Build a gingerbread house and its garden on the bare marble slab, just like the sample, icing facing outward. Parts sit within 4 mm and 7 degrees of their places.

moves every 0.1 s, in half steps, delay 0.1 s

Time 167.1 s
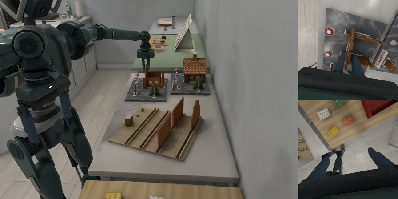C527 R433585386500600500462500407110e363554374 L488647650500600499599500489020e416580632

L500496500
L500484500
L500468500
L502450499
L504440492
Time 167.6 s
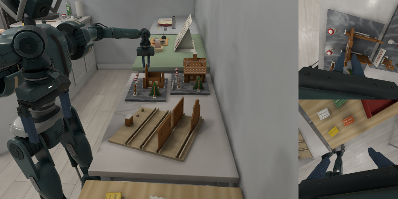C527 R433585386500600500462500407110e363554374 L488642650500600499599500489020e416580632

L518444460500502500500e508498499
L535456427500506500510e520498497
L543472408500508500500e535490497
L546484403498508501500e542488494
L546492403498506501500e550486492
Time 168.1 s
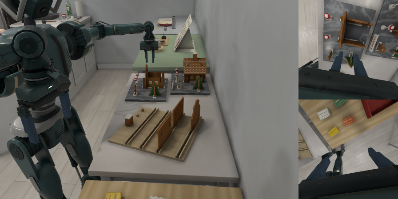C527 R433585386500600500462500407110e363554374 L495630634500600500599500485030e420578632

L547494400500506500500e553482489
L545496401500508500500e556480485
L545496401498508501500
L545498401498506501500
L546498403500506500500
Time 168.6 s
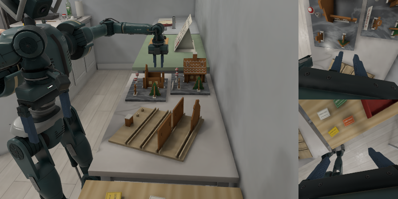C527 R433585386500600500462500407110e363554374 L508628606499600500598501478030e435573628

L546498403500508500500
L546498403500508500500
L547498402499506498500
L545498401497506499500e568476446
L545500401498506501500
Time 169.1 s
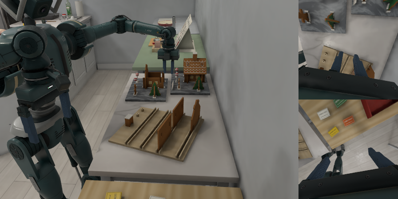C527 R433585386500600500462500407110e363554374 L521628579499600500596501472030e454567617

L547500402500508500500
L546502403500508500500
L545502401499508498500
L546502403499506498500
L547502400499506498500
